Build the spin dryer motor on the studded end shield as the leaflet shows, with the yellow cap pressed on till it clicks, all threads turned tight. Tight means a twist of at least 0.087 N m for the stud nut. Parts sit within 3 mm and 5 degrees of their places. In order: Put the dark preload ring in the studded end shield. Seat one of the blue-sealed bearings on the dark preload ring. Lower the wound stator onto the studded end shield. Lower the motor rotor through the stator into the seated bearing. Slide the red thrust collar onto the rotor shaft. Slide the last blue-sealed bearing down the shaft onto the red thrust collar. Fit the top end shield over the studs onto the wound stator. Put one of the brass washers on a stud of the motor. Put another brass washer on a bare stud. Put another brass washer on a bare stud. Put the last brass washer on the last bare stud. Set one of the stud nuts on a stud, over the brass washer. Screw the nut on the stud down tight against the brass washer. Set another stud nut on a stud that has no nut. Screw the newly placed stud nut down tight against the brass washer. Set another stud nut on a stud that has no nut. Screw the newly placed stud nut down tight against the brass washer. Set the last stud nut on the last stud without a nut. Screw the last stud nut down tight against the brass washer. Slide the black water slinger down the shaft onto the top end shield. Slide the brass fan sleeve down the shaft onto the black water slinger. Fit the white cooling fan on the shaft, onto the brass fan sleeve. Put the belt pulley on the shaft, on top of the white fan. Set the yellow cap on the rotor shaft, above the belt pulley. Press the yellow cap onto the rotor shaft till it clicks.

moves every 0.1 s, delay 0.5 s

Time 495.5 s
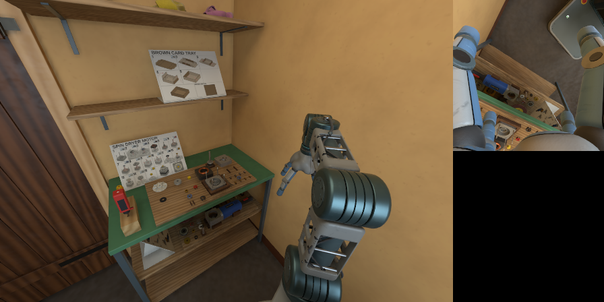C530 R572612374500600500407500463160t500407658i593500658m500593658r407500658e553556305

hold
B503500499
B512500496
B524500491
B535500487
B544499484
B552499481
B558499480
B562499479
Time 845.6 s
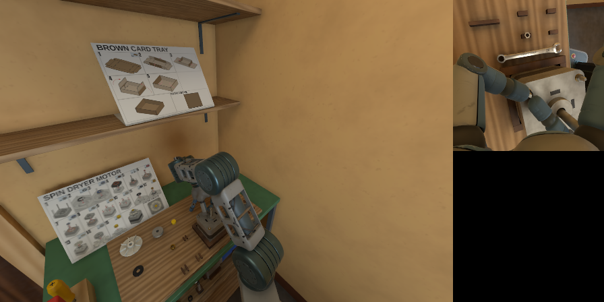C530 R483657386540591493482500402005t500488627i624500638m500512627r376500638e492569340

R500500500500543500500i493500505m500492492
R500500500500544501500i493500505r507500505e520495512
R501500500500543501500i493500505r507500505
R500500499500543501500i493500505r507500505e518494508
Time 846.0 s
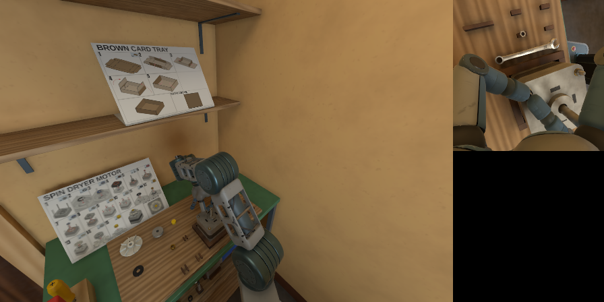C530 R483657386539591487467500406002t500489628i623500639m500511628r376500639e492569341

R500500500500544501500i493500505m500492493r507500505e521498509
R501500500500546502500i493500505r507500505e519499507
R500500499500550502500i493500504r507500504
R500500499500555502500i493500504r507500504
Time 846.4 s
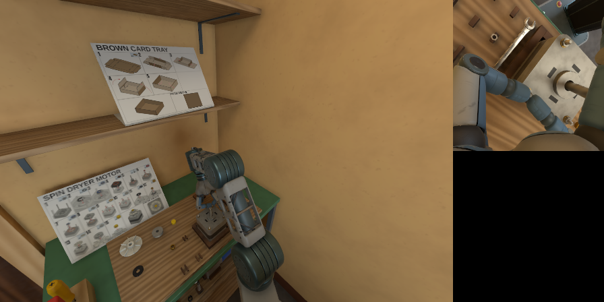C530 R482657385524591467418501443002t500490627i615500645m500510627r384500645e496570347

R500500499500558502500i492500504
R500500499500559502500i493500503r506500503
R499500500500560502500
R499499500500560501500
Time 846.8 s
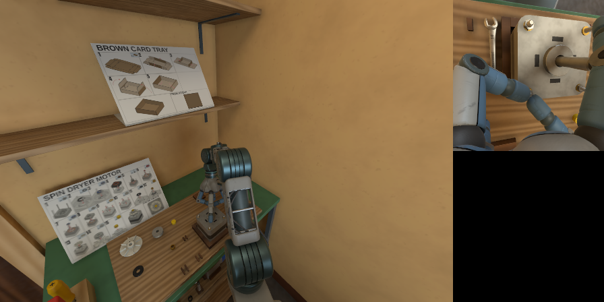C530 R482657385502592460400502498002t500490627i608500650m500510627r391500650e503569350

R500499500500548501500i499500501r503500501
R500500500500524501500
R500500500500506500500
hold
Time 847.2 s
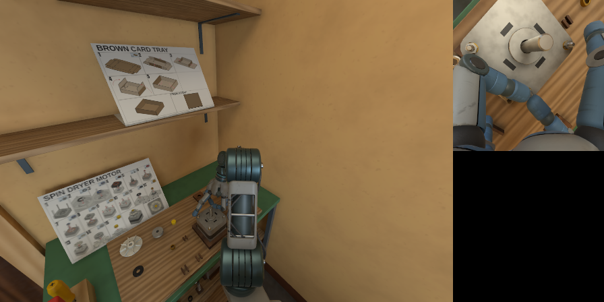C530 R481658385468592477441500581002t500490627i599500655m500510627r399500654e509564343

hold
Rt500503497m500495496
R500500500500497500500t500501500m500499500
R499500500500488500500t500498500m500502500
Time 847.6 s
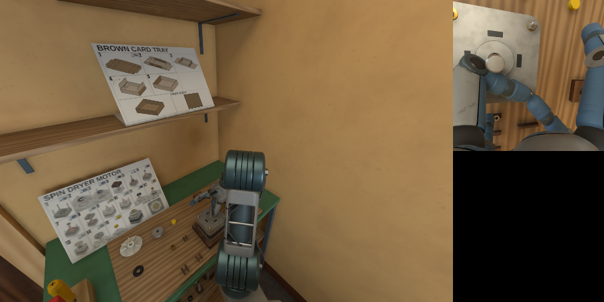C530 R481658386459591498494499600002t500490627i598500656m500510627r403500656e509559330

R499499499500476500500t500496500m500504500
R499499499500460500500t500495500m500505500
R499499498500447500500i503500498r496500498
R500500498499441499500i514500492m500502500r485500492
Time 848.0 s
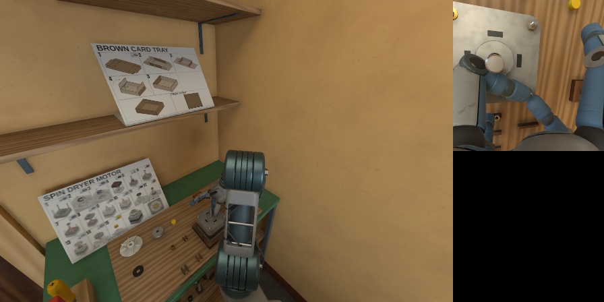C530 R481658386460591498493499600002t500490627i597500656m500510627r403500656e509559330

R500500498499441499500i515500491r482500490
R500500498500442500500i519500488r485500491
R502500499500444500500i515500490r486500490
R502500500500449499500i511500491r490500492
